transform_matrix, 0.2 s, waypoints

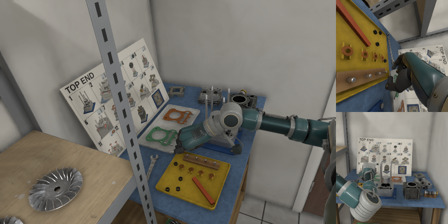R 478 -348 837, 48 -23 -85, 62 77 14, 13, tips 17 26 107, 18 64 108, 6 44 74, -9 40 66, -21 39 60. Base. Camera 206 216 1443, 41 -72 -57, -90 -43 -10
matrix: -0.622 0.616 0.483 0.478 0.590 0.774 -0.228 -0.348 -0.515 0.143 -0.845 0.837; gripper: 0.013; thumb: 0.017 0.026 0.107; index: 0.018 0.064 0.108; middle: 0.006 0.044 0.074; ring: -0.009 0.040 0.066; little: -0.021 0.039 0.060
base: 0.000 0.000 0.000

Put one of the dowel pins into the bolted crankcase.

matrix: -0.620 0.616 0.486 0.479 0.587 0.775 -0.233 -0.349 -0.521 0.141 -0.842 0.834; gripper: 0.010; thumb: 0.017 0.026 0.106; index: 0.019 0.060 0.106; middle: 0.006 0.044 0.075; ring: -0.010 0.040 0.065; little: -0.021 0.039 0.059
